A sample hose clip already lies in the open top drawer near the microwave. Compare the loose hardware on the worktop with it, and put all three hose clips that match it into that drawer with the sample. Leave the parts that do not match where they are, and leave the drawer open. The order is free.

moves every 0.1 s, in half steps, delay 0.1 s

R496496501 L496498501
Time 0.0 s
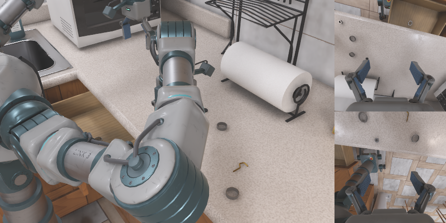C536 R505626397499600500569501428096e498583318 L479612483500600500431500572096e407571517

B499497500
B498489500
R499498496 B497477500
B495466500
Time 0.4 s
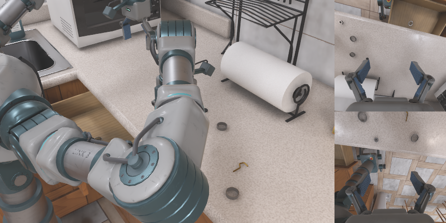C536 R506625396499600499569500428096e499583317 L480612482500600499431501572096e408571515

B493456500
B491449500
L507496488 B490443500
B490439500
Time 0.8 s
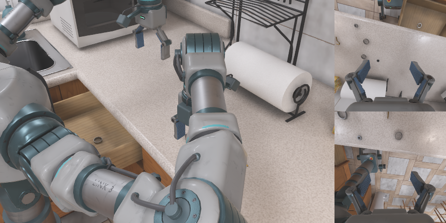C536 R518626378499600500569501428096e510585301 L492612464500600499431500572096e420571499

B490437500
B489437500
B489439499
L494496500 B490443499
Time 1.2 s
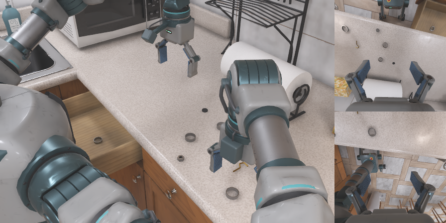C536 R535626354499600500569501428096e526584278 L509612440500600500431500572096e435571476

B492447500
B493454500
B494463500
B495474500
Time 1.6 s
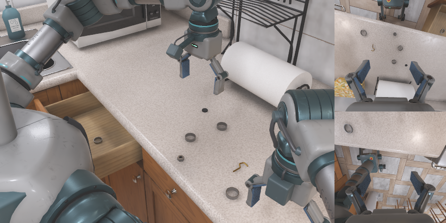C536 R548626334499600500569501428096e539582259 L522612420499600500431500572096e448571457

B497485500
hold
hold
hold
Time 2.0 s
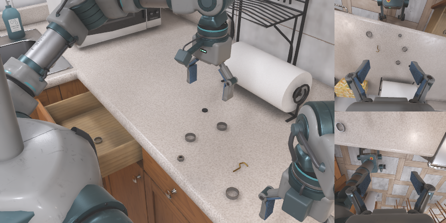C536 R551626330499600500569501428096e543580253 L525612416500600500431500572096e451571452

hold
hold
hold
hold
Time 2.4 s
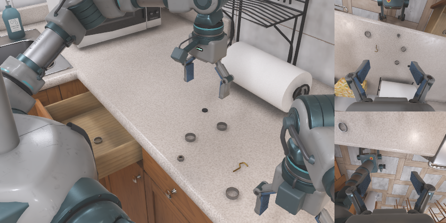C536 R550625331499600500569500428096e543582252 L524612417500600499431500572096e451571451

hold
hold
hold
L504520482500508500460 B500500500
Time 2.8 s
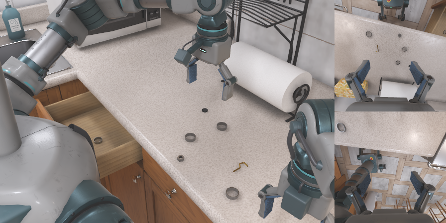C536 R551626330499600500569501428096e543583252 L525612416500600500431500572096e452571450

L517546461500518500460
R499498498 L527566445500528500460
L531576438500534500466
L530578434499536498500e552540470
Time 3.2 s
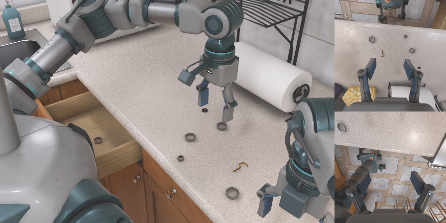C536 R551626330499600500569501428096e543583252 L529624407499600500444500583060e458575448

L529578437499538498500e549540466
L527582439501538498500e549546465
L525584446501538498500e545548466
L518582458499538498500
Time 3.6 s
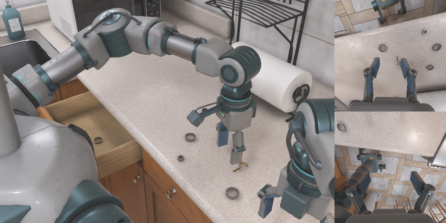C536 R551626330499600500569501428096e543583252 L537642393499600500469499595054e470585441

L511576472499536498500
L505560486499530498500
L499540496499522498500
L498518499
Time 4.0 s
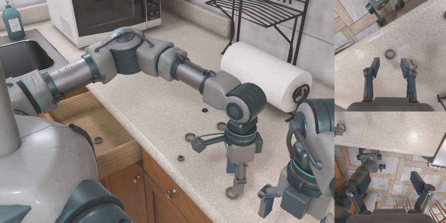C536 R551626330499600500569501428096e543583252 L539658388500600500494500600054e475595437

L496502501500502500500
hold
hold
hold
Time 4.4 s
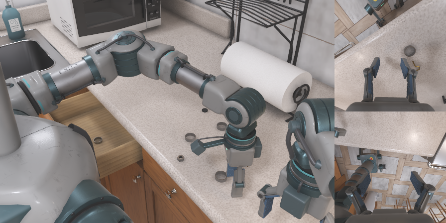C536 R551626330499600500569501428096e543583252 L539660387500600500497500600054e476596437

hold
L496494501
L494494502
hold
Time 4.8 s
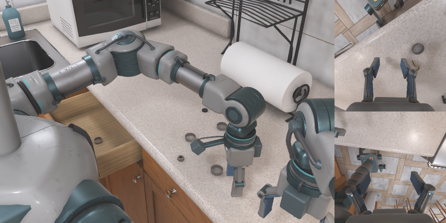C536 R551626330499600500569501428096e543583252 L539659388500600500497500600054e476596437

hold
hold
L490496517
L481496538
L476496558e471496539
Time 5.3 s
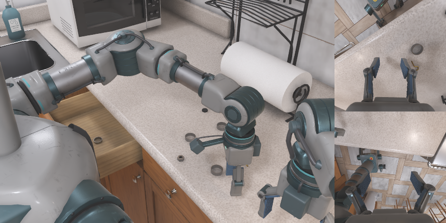C536 R551626330499600500569501428096e543583252 L538659389500600500497500600054e475596439

L473498569e467496542
L474504565e469504539
L477510554e475510531
L484522533e488516518
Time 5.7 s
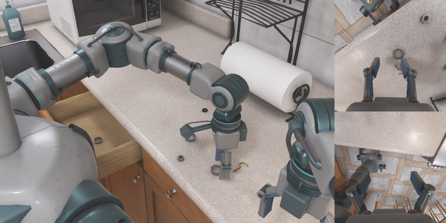C536 R551626330499600500569501428096e543583252 L533660403500600500497500600054e467596448

L493528512e500518506
L496524501e504516499
L498514499e505510497
L498506499
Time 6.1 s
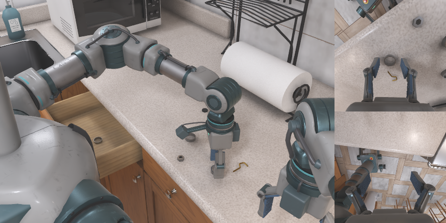C536 R551626330499600500569501428096e543583252 L532665407500600500497500600054e465599451

hold
hold
L496498501500500500468
hold
hold
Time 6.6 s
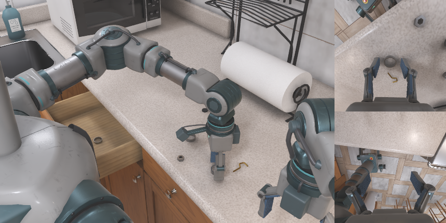C536 R551626330499600500569501428096e543583252 L532666407500600500497500600054e465599451

L498496499
hold
hold
hold
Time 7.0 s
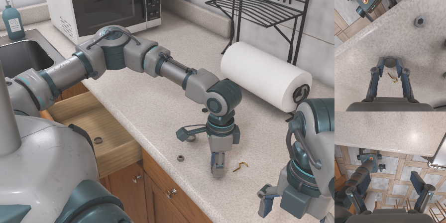C536 R551626330499600500569501428096e543583252 L532666407500600500497500600030e465599451

hold
L490468509500506500500
L478442520500514500500
L456444545500522500500
L435462569500526500500e435480550
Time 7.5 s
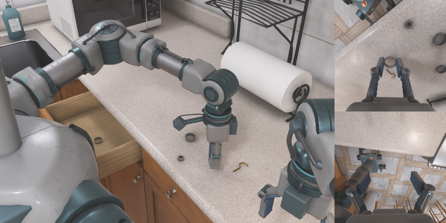C536 R551626330499600500569501428096e543583252 L527658412500600500507500600030e459595456

L426480581498528501500
L424494582499530502500
L422500582501530502500
L424500582501528502500e416506541
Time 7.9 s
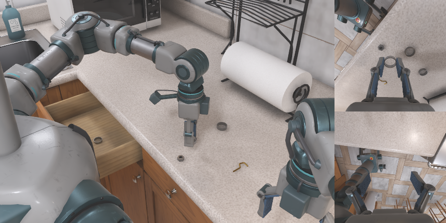C536 R551626330499600500569501428096e543583252 L513656428501600500526500597030e445595466

L425498584501528502500e412506535
L425498584501530502500e413508529
L423498584502530499500
L422498582502528499500
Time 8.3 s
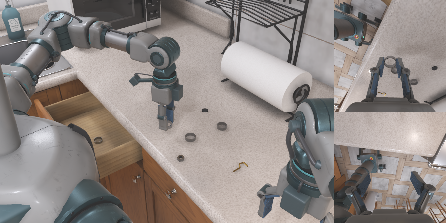C536 R551626330499600500569501428096e543584252 L497656446501600500546500589030e424596474

L419500579501528502500
L418500575501530502500
L411502563501530502500e405512500
L403504548501528502500e401508493
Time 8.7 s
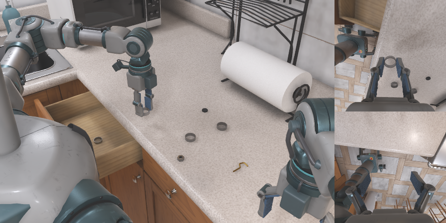C536 R551626330499600500569501428096e544584252 L477656465501600500567500574030e397601477

L396512529501528502500
L394522513500528500500
L398538498500524500500
L408552487501516502500
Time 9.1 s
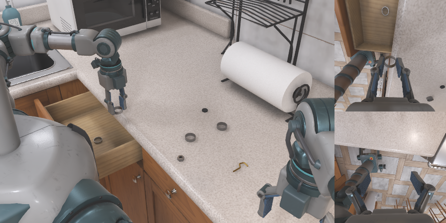C536 R551626330499600500569501428096e544584252 L457660469501600500580499560030e379604473

L425570482501508502500
L441584480
L462596483
L480602489
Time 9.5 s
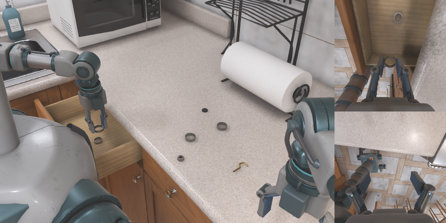C536 R550626330499600500569501428096e544584252 L442678465501600500583500556030e363611467

L491602496
L498600499e528516513
L499586498
L500568500
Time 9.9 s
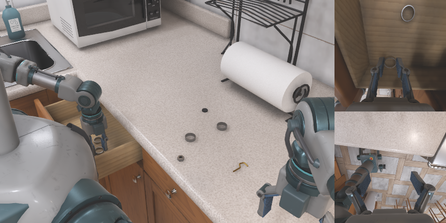C536 R551626330499600500569501428096e544583252 L440701464500600500583500556030e365616468

L499548498
L499528498500500500524
L498512499
hold
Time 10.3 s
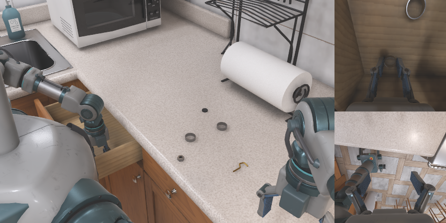C536 R551626330499600500569501428096e544583252 L440711464500600500583500556037e369619470

hold
hold
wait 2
L500498500
L502498499
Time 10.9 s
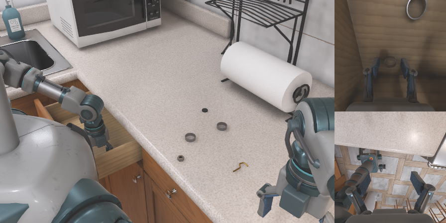C536 R551626330499600500569501428096e544583252 L440711464500600500583500556054e369619470

hold
hold
hold
L499462496
L499426496
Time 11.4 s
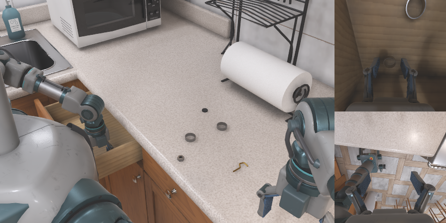C536 R551626330499600500569501428096e544583252 L441711464500600500583500556054e369619470

L498406499
L498398499
L499394498500500500500
L501394498
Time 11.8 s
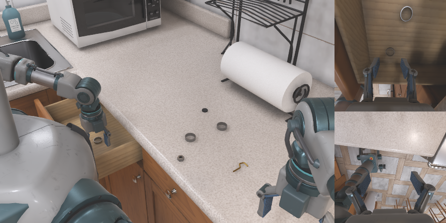C536 R550626330499600500569501428096e544583252 L440692464501600500583499556054e363615467

L508394498
Re500498500 L517396495e515472509
L535404493
L556416494
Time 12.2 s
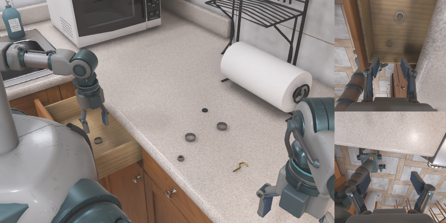C536 R550626330499600500569501428096e544583252 L442670463501600500583499556054e362610467

L578438492
L593460490
L600482488
L602494488e611480521
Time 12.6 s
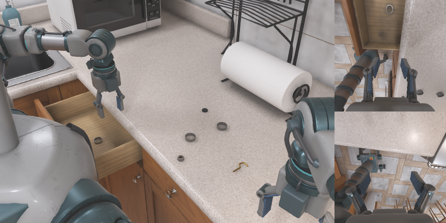C536 R551626330499600500569501428096e543583252 L459656462500600500583500556054e379603473

L602500488e609482513
L602502488501500498500e607486505
L600502488
L600502488
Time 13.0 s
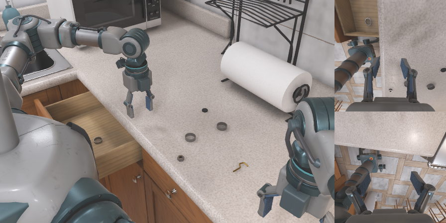C536 R551626330499600500569501428096e544583252 L482656460499600500583501556054e403599477

L603502490
L603502490
L601502490e600500472
L601502490501498498500e599500466
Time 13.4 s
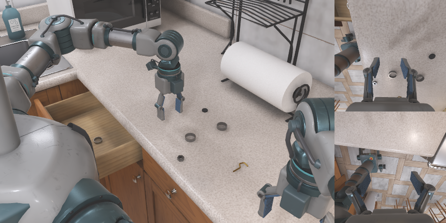C536 R551626330499600500569501428096e543583252 L505657457499600500583501556054e426599474

L599502491e595504459
L599502491
L589502493
L575502493
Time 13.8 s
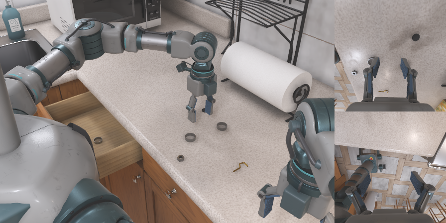C536 R551626330499600500569501428096e543583252 L528658455499600500582501557054e448600465

L555500496503500497500
L535500499
L515498502
L502498501
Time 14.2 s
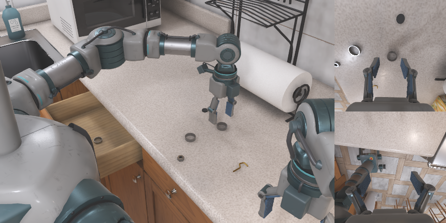C536 R551626330499600500569501428096e543583252 L541659453499600500582500557054e460602456

hold
hold
hold
hold
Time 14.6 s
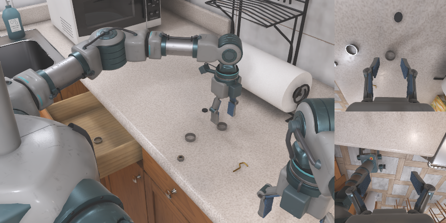C536 R551626330499600500569501428096e543583252 L542659453500600501582499557054e461602456

L496496501
L494496502
hold
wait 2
L496512499
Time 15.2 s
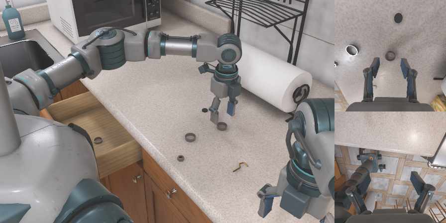C536 R551626330499600500569501428096e543583252 L542659454500600501582499557054e460602456

L496524499
L496528501
L496524501498500501500
L496518501
